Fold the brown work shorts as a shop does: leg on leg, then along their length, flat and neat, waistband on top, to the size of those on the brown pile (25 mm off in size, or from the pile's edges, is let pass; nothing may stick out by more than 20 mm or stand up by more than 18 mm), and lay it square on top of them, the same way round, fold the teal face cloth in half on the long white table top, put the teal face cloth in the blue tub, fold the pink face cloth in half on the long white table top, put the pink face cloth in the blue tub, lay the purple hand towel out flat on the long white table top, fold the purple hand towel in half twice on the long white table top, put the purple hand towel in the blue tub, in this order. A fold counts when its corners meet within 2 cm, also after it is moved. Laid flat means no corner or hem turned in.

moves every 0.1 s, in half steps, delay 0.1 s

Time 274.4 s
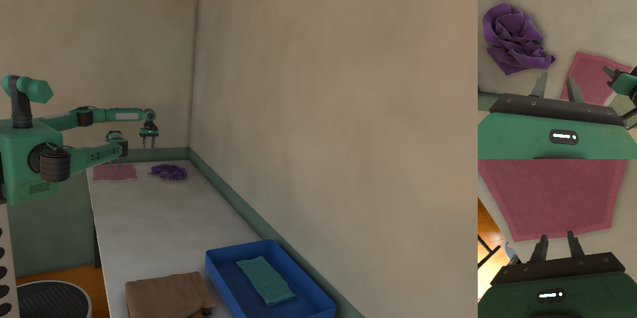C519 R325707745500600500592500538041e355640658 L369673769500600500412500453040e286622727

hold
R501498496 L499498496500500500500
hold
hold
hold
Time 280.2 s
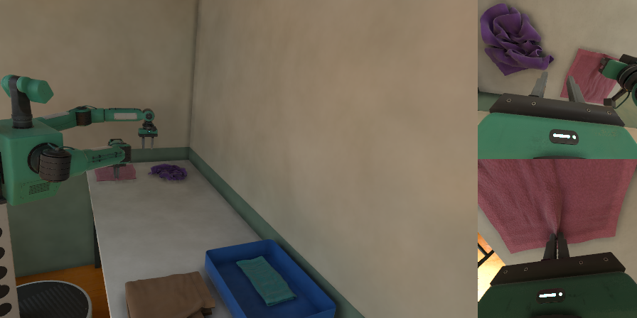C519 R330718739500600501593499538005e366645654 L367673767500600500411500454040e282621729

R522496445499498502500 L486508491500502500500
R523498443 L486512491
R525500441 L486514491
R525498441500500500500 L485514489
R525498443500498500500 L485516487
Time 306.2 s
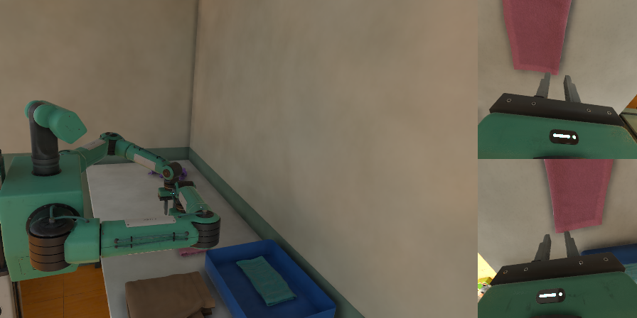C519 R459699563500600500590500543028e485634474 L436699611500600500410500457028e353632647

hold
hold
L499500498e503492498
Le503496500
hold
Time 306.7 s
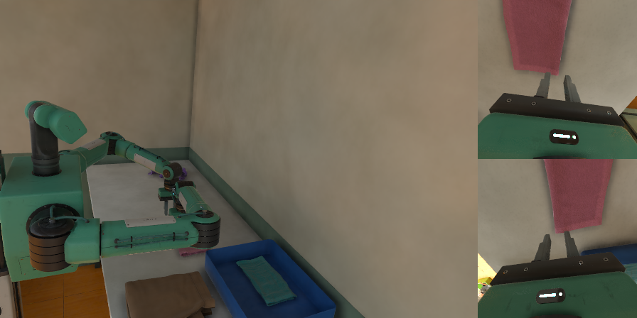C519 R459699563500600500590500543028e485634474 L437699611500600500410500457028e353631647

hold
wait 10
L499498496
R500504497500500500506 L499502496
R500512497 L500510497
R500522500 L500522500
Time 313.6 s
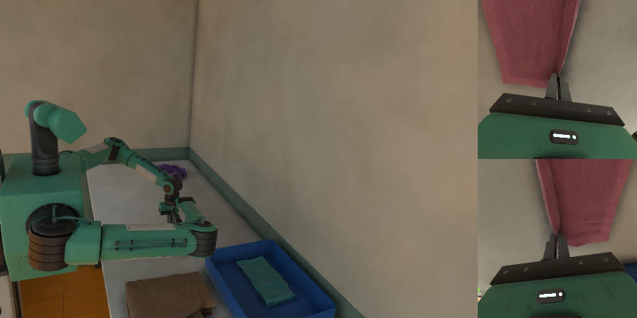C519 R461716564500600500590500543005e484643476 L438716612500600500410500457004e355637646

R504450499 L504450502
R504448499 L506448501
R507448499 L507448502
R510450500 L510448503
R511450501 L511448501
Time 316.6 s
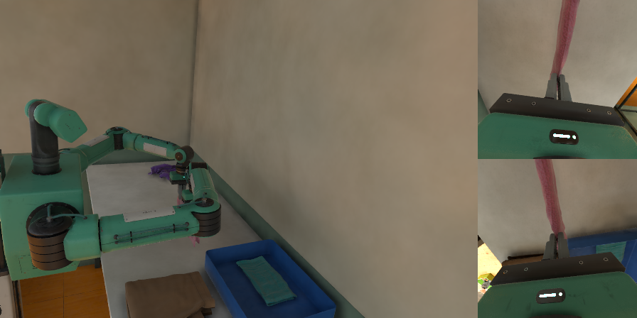C519 R471678566500600500590500543005e485624474 L448678614500600500410500457004e361623645

hold
hold
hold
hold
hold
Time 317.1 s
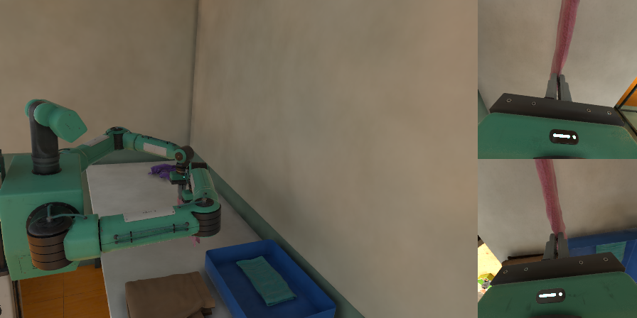C519 R471678566500600500590500543005e485624474 L448678614500600500410500457004e361623645

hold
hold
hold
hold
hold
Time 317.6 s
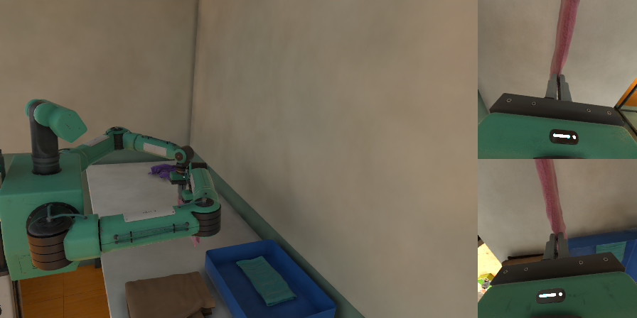C519 R471678566500600500590500543005e485624474 L448678614500600500410500457004e361623645

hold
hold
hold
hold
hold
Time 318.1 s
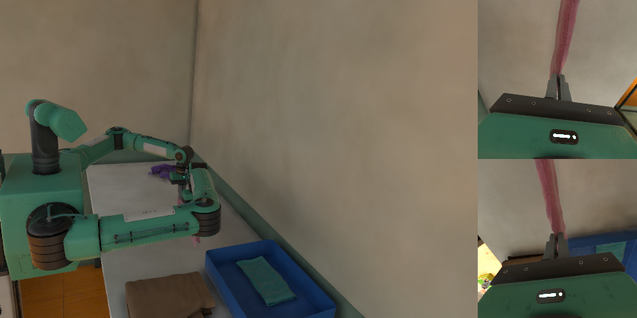C519 R471678566500600500590500543005e485624474 L448678614500600500410500457004e361623645

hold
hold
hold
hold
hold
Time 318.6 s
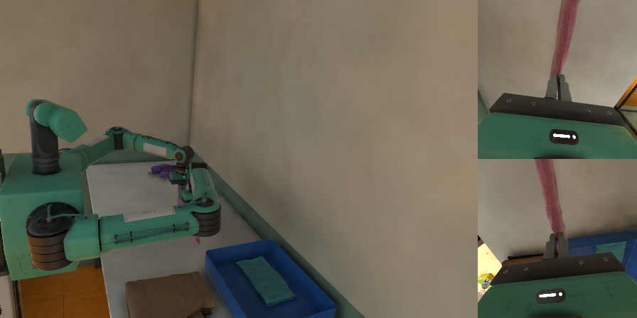C519 R471678566500600500590500543005e485624474 L448678614500600500410500457004e361623645

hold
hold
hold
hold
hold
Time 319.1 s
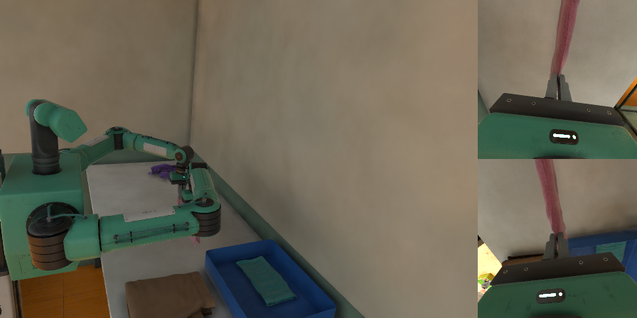C519 R471678566500600500590500543005e485624474 L448678614500600500410500457004e361623645

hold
R506490495502500499500 L506490495502500499500
R517480492 L515482493
R527470489502500496500 L527470489502500496500
R535464486502500493500 L535462486502500493500
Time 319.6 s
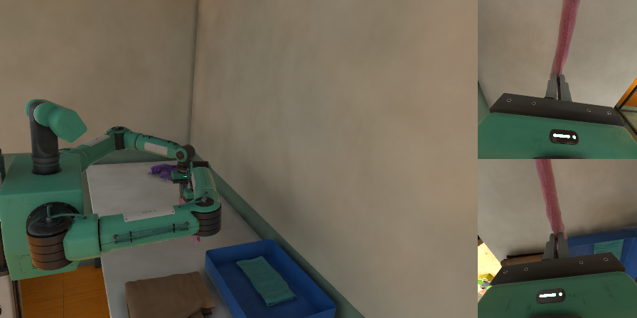C519 R474675565501600501590499543005e486622472 L452675613502600501410502457004e364622644

R541458484504500492500 L539458485504500492500
R544458481505500494500 L543458484505500494500
R545460480504500492500 L545460480505500494500
R547464479504500492500 L547464479504500492500
R545470480504500492500 L545470480504500492500e537480482
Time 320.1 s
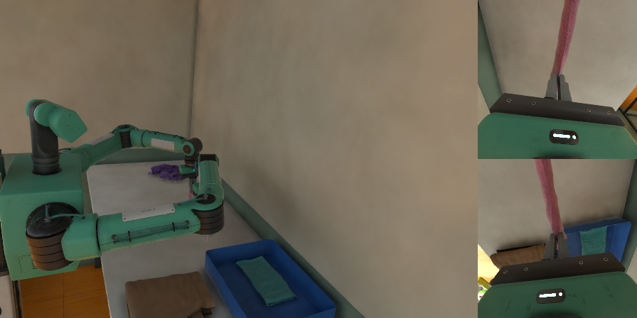C519 R486665561508600504590491543005e487616466 L464665609508600504410509457004e374618641

R547476479504500492500 L545476480504500492500
R547484476504500492500 L546484477504500492500
R549490475502500493500 L548490473504500492500
R548494473502500493500 L548494473504500492500
R549494472502500493500 L548494473504500492500
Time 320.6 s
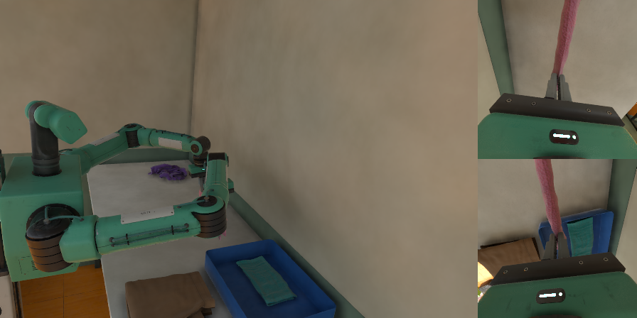C519 R500661555514599507589484543005e489615459 L477661603515599507411516458004e384615635

R548494470505500494500 L548494470504500495500
R549494469505500494500 L548494468504500495500
R549494469502500493500 L550494466504500492500
R550494466502500493500 L550494466504500492500e544494468
R550494466504500492500 L548496468502500493500e543490467
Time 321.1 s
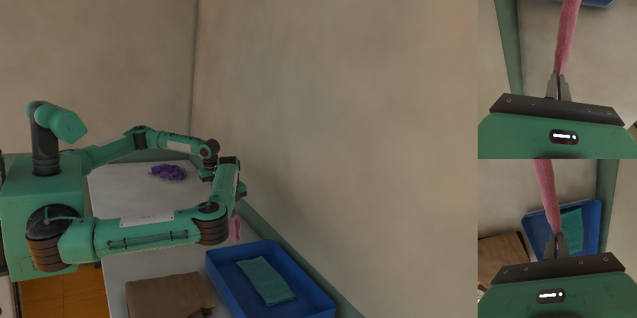C519 R514660547520598510588478542005e491615450 L491660595520598510412522458004e396614628

R550496466504500492500 L550494466502500493500e546498464
R550496466502500493500 L550494466504500492500e547504463
R550496466502500493500 L549496465504500492500e546502462
R551496465502502493500 L549496465504500492500
R549496465504500495500 L549496465504500492500
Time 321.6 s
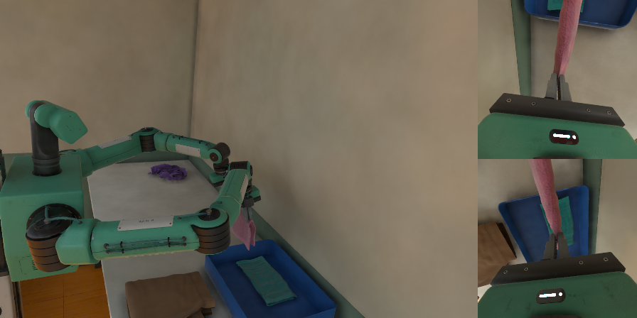C519 R528659538526596512587472541005e492616441 L505659586526596512413529459004e407613618

R550496466505500494500 L549496465502500493500
R548496468504500492500 L549496465502500493500
R547498466502500493500 L547498466504500492500
R547498466502500493500 L547498466504500492500
R550500464504500492500 L549500465502500493500e540502447
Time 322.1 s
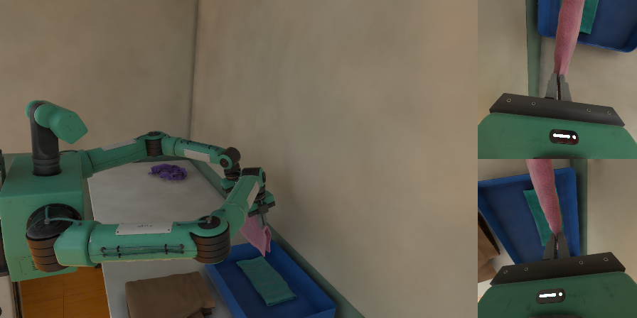C519 R542659529531594515585466541005e492617434 L519659577531594515415535460004e418614607

R552502462504500492500e500506480 L551502461502500493500e541504443
R552506460502500493500 L552504457504500492500e541508438
R552506460502500493500 L551508455504500492500
R551510458504502492500 L549510459504500492500
R549510462504500492500 L549512462504500492500
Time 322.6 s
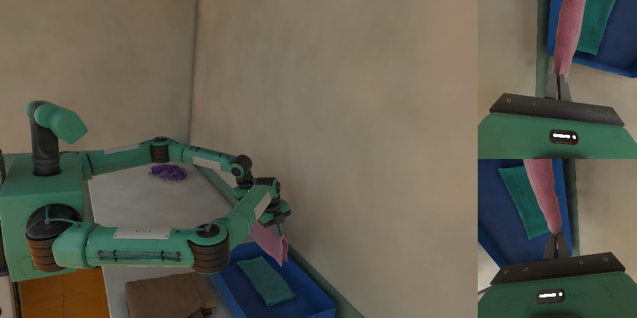C519 R557662518537591518582459539005e492620427 L534661566536592518417540461004e428615591

R545514467504500492500 L544514466504500492500
R539516475504500492500 L539516472504500492500
R531518484502500493500 L531518484504500492500
R525520490502500493500 L524522492502500493500
R519530498504500495500 L519530498502500493500
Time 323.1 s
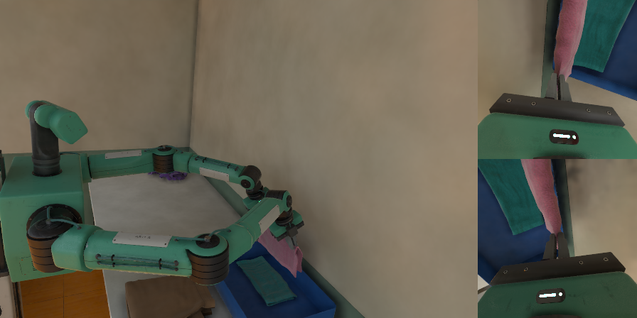C519 R568667511542588520580453538005e492624423 L545667559541589520420546462004e434620578

R514540502502500496500 L514540502
R512548503502500496500 L511548501501500494500
R508550504502500496500 L507550502e506528485
R504542502 L504542502502502496500
R501528502500500497500 L501528502
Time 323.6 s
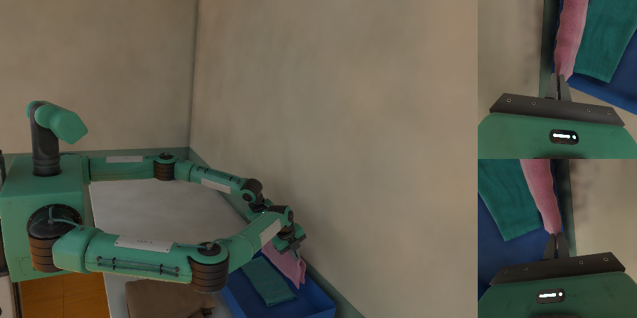C519 R571680512544587522578451537005e493630424 L549680559545587521421550463004e435627576

R498512501 L496512501
L496500501
hold
hold
hold
hold
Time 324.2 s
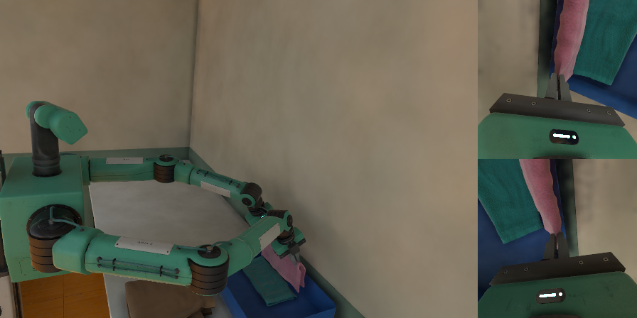C519 R572682512545587522578450537005e493631424 L549681559545587521421550463004e435628575

L494498502
R495496504 L492496503
L494496505
hold
hold
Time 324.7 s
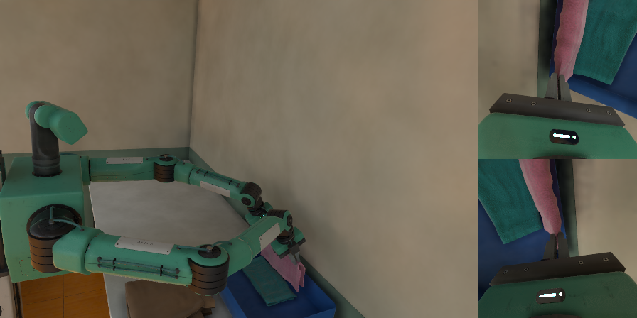C519 R571682512545587522578450537005e493631424 L548681560545587521421550463004e435628576

hold
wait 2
R496502501 L496504501
R496510501 L496510501
R494518499 L496518501499498498500
R493522501 L494524499
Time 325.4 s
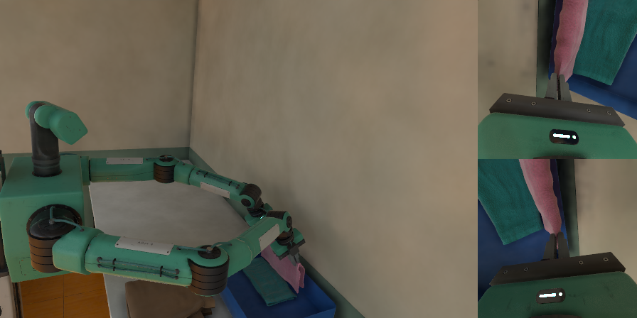C519 R571684512545587522578450537005e493632424 L548684560545587521422550463004e435629576

R488522497 L488526497
R482520493 L482522493
R477518490 L475518491
R471518489 L470518488
R471518489 L469518489
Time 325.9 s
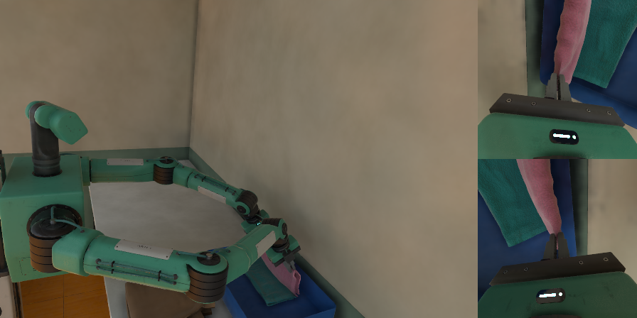C519 R567691510545587522578450537005e492635420 L544691558545586521422550462004e433632581

R471518489e497504482 L471518489
R471518489e499502488 L473518491e497502510
R473516488 L473518491
R474516490 L473516488
R474522490 L473522488
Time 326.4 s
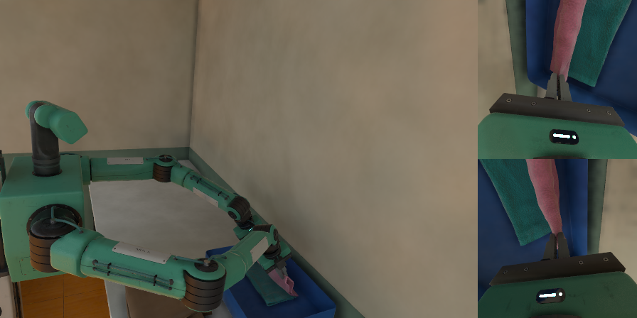C519 R560696507545587522578450537005e491636414 L537696554545586521422550462004e432632586

R475520491502500499500 L475520491502500499500
R475520491 L475520491
R474520490 L474520490
R476520488 L475520491
R475520491502500499500 L475520491500500497500
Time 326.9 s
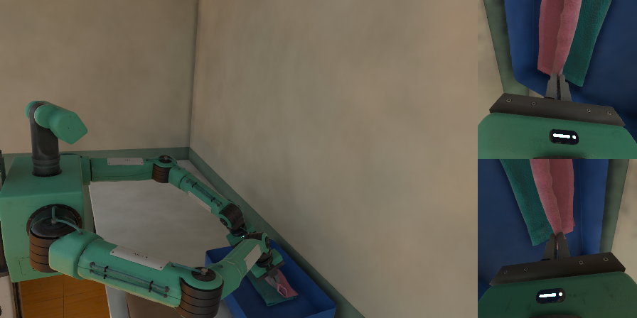C519 R554702504545586522578449537005e490638409 L531702551546586522422551463004e430634589

R475520491 L475520491
R475520491500500497500 L475522491
R477520490 L475522491502500499500
R478520492500500497500 L477520490
R478516492 L479516493500500497500
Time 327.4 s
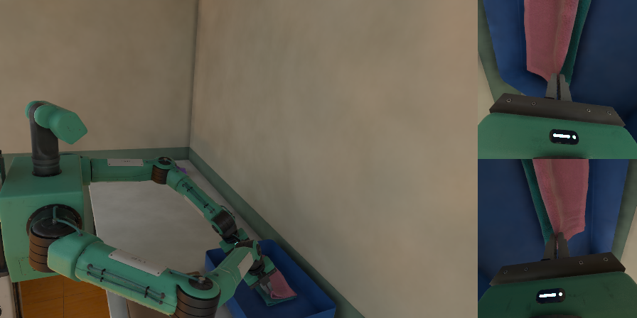C519 R548709502547585523577448537005e488641405 L526709549547585523423552463004e429637591

R484512492502500499500 L484512495
R488508497 L488508497
R493504501 L493504498
hold
hold
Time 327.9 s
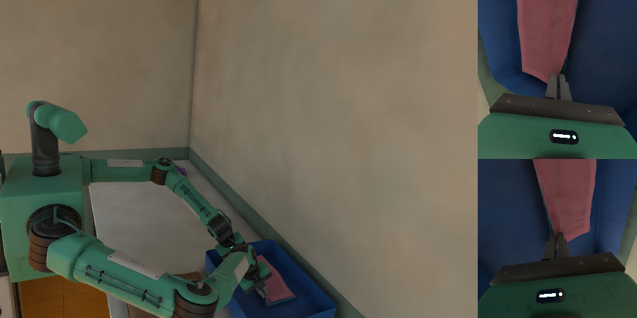C519 R546711500547585523577447536005e487642403 L523711548548585522423553463004e429638592

R497496500
R497496500499500498510 L496498501502500499510
R499494498499500498509 L496496501
R498494501499500498517 L497494502500500500513
R497494500 L498492501
R497494500
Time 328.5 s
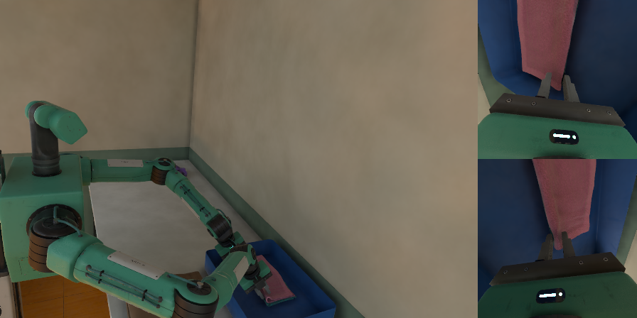C519 R546711500548585523576447537024e487642403 L523711548548585523423553463024e429638592

R497492500 L497494500e502496496
R494492499 L494492499e504490495
R489492496500502503500 L488492497500500503500e500496500
R482490493496502505504e501492502 L482490493498500507504
R482486493495500509500 L479486493495500509500
